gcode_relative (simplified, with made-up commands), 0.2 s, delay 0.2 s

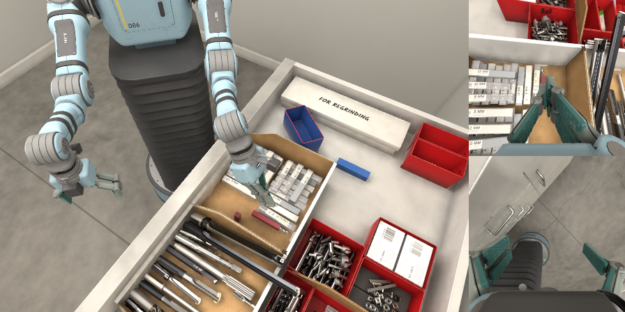R 552 -212 126, 0 0 -100, 0 -100 0, 120. L 663 231 138, 45 30 -84, 71 -69 14, 0. Camera 954 93 839, -53 10 -84, 21 98 -1

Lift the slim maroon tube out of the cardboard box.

T1 G91 G1 X0.1 Y-0.1 Z-17.1
T2 G91 G1 X-0.3 Y0.4 Z-17.8
